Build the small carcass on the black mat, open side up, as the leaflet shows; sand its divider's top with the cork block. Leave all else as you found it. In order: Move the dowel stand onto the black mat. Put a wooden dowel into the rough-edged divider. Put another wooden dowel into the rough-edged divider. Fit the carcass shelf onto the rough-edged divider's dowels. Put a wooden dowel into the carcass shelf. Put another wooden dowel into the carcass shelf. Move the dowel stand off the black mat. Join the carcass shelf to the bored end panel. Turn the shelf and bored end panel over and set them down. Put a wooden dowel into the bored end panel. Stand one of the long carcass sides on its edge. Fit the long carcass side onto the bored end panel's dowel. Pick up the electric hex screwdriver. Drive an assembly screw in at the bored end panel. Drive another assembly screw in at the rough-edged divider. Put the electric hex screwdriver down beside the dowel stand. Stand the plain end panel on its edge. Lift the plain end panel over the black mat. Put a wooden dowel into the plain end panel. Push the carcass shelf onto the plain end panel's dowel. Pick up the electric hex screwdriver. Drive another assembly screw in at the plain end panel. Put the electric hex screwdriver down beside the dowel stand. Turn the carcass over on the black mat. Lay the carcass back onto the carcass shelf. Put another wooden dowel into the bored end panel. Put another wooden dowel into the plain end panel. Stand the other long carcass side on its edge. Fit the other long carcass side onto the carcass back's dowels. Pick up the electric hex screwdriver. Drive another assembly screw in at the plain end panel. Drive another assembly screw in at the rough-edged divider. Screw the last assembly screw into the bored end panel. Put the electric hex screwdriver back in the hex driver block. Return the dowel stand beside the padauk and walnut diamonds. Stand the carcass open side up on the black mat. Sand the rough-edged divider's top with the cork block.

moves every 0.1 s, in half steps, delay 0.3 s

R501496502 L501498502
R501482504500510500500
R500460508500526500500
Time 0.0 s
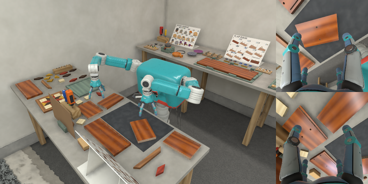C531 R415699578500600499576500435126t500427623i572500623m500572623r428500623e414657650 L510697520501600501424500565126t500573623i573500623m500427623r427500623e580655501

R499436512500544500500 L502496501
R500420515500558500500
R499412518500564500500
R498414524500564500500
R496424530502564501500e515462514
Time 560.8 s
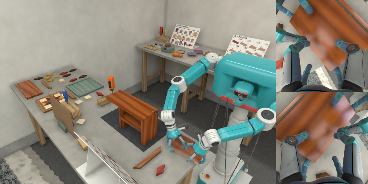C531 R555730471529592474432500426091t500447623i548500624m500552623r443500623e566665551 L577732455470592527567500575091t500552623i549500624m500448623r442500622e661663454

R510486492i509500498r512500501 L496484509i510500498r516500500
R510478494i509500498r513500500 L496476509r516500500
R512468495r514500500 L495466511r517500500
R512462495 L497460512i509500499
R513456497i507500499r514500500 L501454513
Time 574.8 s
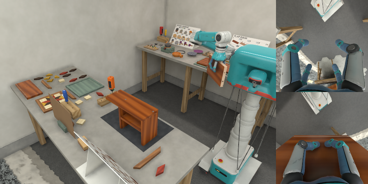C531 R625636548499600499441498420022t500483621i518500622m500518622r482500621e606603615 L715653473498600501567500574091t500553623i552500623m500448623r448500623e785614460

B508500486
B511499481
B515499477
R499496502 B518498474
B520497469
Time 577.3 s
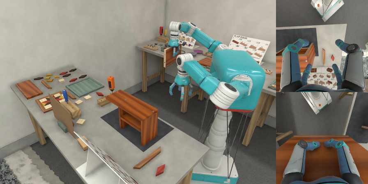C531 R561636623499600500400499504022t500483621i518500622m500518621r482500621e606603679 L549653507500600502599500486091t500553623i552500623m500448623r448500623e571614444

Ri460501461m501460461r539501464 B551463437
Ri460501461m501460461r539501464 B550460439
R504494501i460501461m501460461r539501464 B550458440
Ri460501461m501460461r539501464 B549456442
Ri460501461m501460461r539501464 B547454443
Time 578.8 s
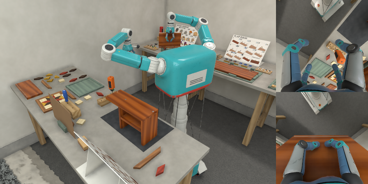C531 R570636714499600501439499579022t500483621i518500622m500518621r482500621e642603714 L474653648502600501553500415091t500553623i552500623m500448623r448500623e440614588

Ri459501460m502460461r539501464 B533435478
Ri459501460m502460461r539501464 B530434483
Ri459501460m502460461r539501464 B528433488
Ri459501460m502460461r539501464 B525432492
Ri459501460m502460461r539501464 B520431497
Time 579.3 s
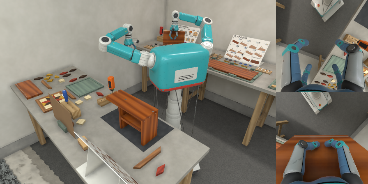C531 R582636731500600501454499589022t500483621i518500622m500518621r482500621e652603717 L476653683502600500537500407091t500553623i552500623m500448623r448500623e431614629

Ri459501460m502460460r539501464 B517430502
Ri459501460m502460460r539501464 L500496492 B514429508
R500494494i459501460m502460460r539501464 B510429512
R499494496i459501460m502460460r539501464
Rt500525482i459501460m502460460r539501464 B504428523
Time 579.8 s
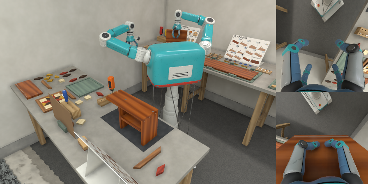C531 R589636739500600501463499593022t500483621i518500622m500518621r482500621e656603719 L478653702502600500528500404091t500553623i552500623m500448623r448500623e429614650

Ri459501460m502460460r539501464 L498496493 B502429518
Ri459501460m502460460r539501464 B500432502
Ri459501460m502460460r539501464 B500433502
Ri459501460m502460460r539501464 B501433518
Rm502460460r539501464 B502433529
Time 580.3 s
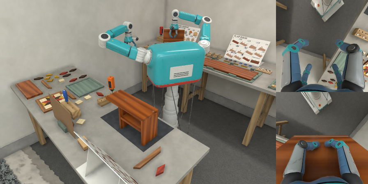C531 R581636740500600502456499590022t500483621i518500622m500518621r482500621e650603726 L473653695502600501535500406091t500553623i552500623m500448623r448500623e429614638

Rm502460460r539501464 B501436528
R502496501m502460460r539501464 B500437535
R499498502m502460460r539501464 B500438542
Rm502460460r539501464 L499496496 B500441544
Ri459501459m502460460r539501464 B501443547
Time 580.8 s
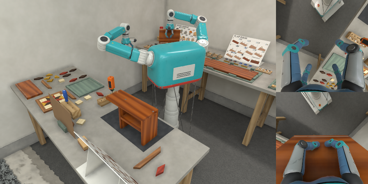C531 R567636740499600501444499583022t500483621i518500622m500518621r482500621e635603737 L467653679502600501548500412091t500553623i552500623m500448623r448500623e432614613

Ri459501459m502460460r539501464 L501498498 B501446551
Ri459501459m502460460r539501464 B501448556
Rt501525483i459501460m502460460r539501464 B502450557
Ri459501459m502460460r539501464 B502453558
R500496500i459501459m502460460r539501464 B502455562
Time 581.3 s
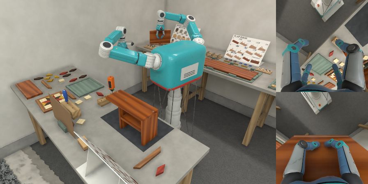C531 R542636733499600501424499565022t500483621i518500622m500518621r482500621e608603747 L462653648502600501569500428091t500553623i552500623m500448623r448500623e445614574

Ri459501459m502460460r539501464 B503457566
Ri459501459m502460460r539501464 B502459571
Ri459501460m502460460r539501465 L498498499 B501461583
R499496496i459501460m502460460r539501465 B499463583
Ri459501459m502460460r539501464 B497467575
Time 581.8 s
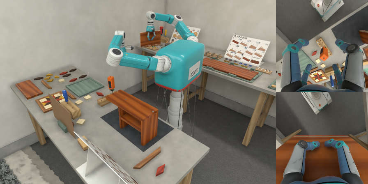C531 R520636721499600501410499544022t500483621i518500622m500518621r482500621e579603752 L463653619501600502585500447091t500553623i552500623m500448623r448500623e465614543

Ri459501459m502460460r539501464 B495470563
Ri459501459m502460460r539501464 B495473556
Ri459501459m502460460r539501464 B496476549
Ri459501459m502460460r539501464 B496478547
Ri459501460m502460460r539501465 B496479546
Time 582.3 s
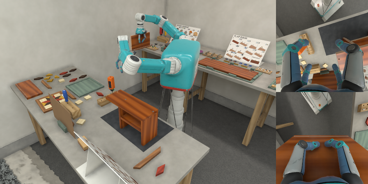C531 R497636701499600501401499516022t500483621i518500622m500518621r482500621e546603748 L473653587501600502597500475091t500553623i552500623m500448623r448500623e496614516

Ri459501459m502460459r539501464 B497481538
R504494501i459501459m502460460r539501465 B498483529
Ri459501459m502460459r539501464 L499498502 B498484524
Ri459501459m502460459r539501464 B498485518
Ri459501459m502460459r539501464 L502496499 B499486509
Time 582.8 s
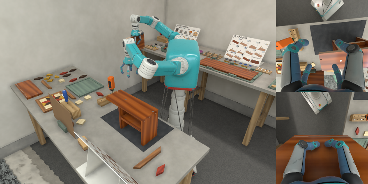C531 R488636688499600500400499500022t500483621i518500622m500518621r482500621e530603743 L482653571500600502599500490091t500553623i552500623m500448623r448500623e514614506

Ri459501459m502460459r539501464 B505487503
Ri459501459m502460459r539501464 B515487503
Ri459501460m502460460r539501465 B528487511
Ri459501460m502460460r539501465 B539489518
Ri459501459m502460459r539501464 B548490521
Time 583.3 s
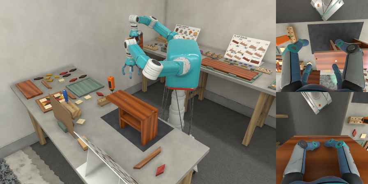C531 R487635687498600501400498499022t500483621i518500622m500518621r482500621e527603744 L482653571500600502600500491091t500553623i552500623m500448623r448500623e511614507

Ri459501459m502460460r539501465 B555491522
Ri459501459m502460459r539501464 L504496501 B560492522
Ri459501459m502460459r539501464 B562493522
Ri459501459m502460459r539501464 B560494522
Ri459501459m502460459r539501464 B556495522
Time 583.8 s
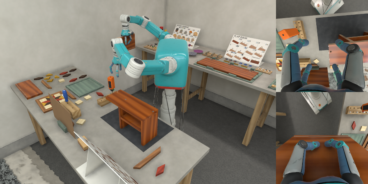C531 R461636693498600500400498500022t500483621i518500622m500518621r482500621e501603749 L455653576500600502600500490091t500553623i552500623m500448623r448500623e483614512

Ri459501459m502460459r539501464 B548495523
Ri459501459m502460459r539501464 B539496524
R507494498i459501459m502460459r539501464 B527496524
Ri459501459m502460459r539501464 B515496524
Ri459501459m502460459r539501465
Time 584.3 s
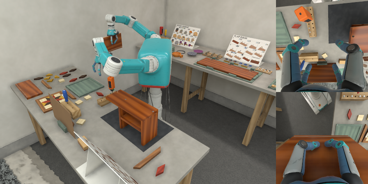C531 R432636698499600500400499500022t500483621i518500622m500518621r482500621e474603754 L425653582501600502599500490091t500553623i552500623m500448623r448500623e455614517

Rt501525484i459501459m502460459r539501465 L509496498499500502500
Ri459501459m502460459r539501465
Ri459501459m502460459r539501464
Rt501525483i459501459m502460459r539501465
Rt501525483i459501459m502460459r539501465
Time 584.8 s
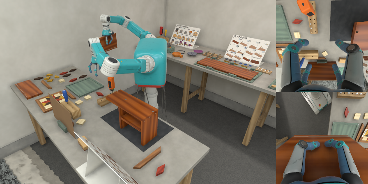C531 R425636695498600500400498496022t500483621i518500622m500518621r482500621e465603752 L423653579500600502600500494091t500553623i552500623m500448623r448500623e456614515

R506494500t501525483i459501459m502460459r539501465
Rt501525483i459501459m502460459r539501465
Rt501525483i459501459m502460459r539501465
Rt501525483i459501459m502460459r539501465 Lt500497500i499500500 B500500500
Rt501525483i459501459m502460459r539501465 L501512504500490500500t500489500i491500500m500509500r508500500
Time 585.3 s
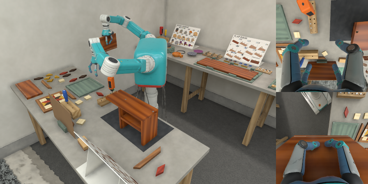C531 R425636695499600500400499496022t500483621i518500622m500518621r482500621e465603752 L423653579500600502600500494091t500553623i552500623m500448623r448500623e457614515

Rt501525483i459501459m502460459r539501465 L495532511500472500500t500487500i488500500m500511500r511500500
Rt501525483i459501459m502460459r539501465 L491556518500454500500i488500500m500511500r511500500
Rt501525483i459501459m502460459r539501465 L487574526500442500500t500494500i488500500m500512500r512500500
Rt501525483i459501459m502460459r539501465 L486584529500434500500t500489500i488500500m500512500r512500500
Rt501525483i459501459m502460459r539501465 L484584529500432500500t500488500i488500500m500512500r512500500
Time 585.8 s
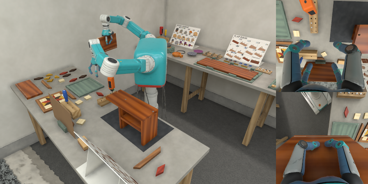C531 R424636696499600500400499496022t500483621i518500622m500518621r482500621e465603752 L421659581500600501600500509073t500542623i544500623m500456623r455500623e454617516

Rt501525483i459501459m502460459r539501465 L484582529500432500500t500487500i488500500m500513500r513500500
Rt501525483i459501459m502460459r539501465 L486584529502432501500t500487500i487500500m500513500r513500500e471532523
Rt501525483i459501459m502460459r539501465 L487584528501432502500t500493500i493500500m500507500r508500500
Rt501525483i459501459m502460459r539501465 L485582527499432502500t500488495i483500493m500517493r517500493
Rt501525483i459501459m502460459r539501465 L484584529500432500500t500497500i496500500m500505500r505500500
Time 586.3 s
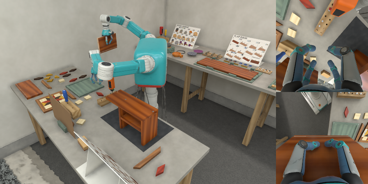C531 R424636696499600500400499496022t500483621i518500622m500518621r482500621e465603752 L417682589500600500575499566041t500527623i527500624m500472624r472500624e446626522

Rt501525483i459501459m502460459r539501465 L484584529500432500500t500491496i487500494m500514494r514500494
Rt501525483i459501459m502460459r539501465 L487574526500440500500t500483491i477500486m500523486r523500486
Rt501525483i459501459m502460459r539501465 L491560520502450501500t500497499i495500498m500505498r505500498
Rt501525483i459501459m502460459r539501465 L495536511501468502500t500508505i510500506m500490506r490500506
Rt501525483i459501459m502460459r539501465 L501514504499486502500t500510505m500489506
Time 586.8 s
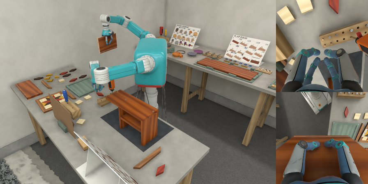C531 R424636696499600500400499496022t500483621i518500622m500518621r482500621e465603753 L413706597501600500521500598012t500514621i512500620m500488620r488500620e438639531

Rt501525483i459501459m502460459r539501465 Li509500504r491500504
Ri459501459m502460459r539501466
Ri459501459m502460459r539501466
Rt501525484i459501459m502460459r539501466
Rt501525484i459501459m502460459r539501466
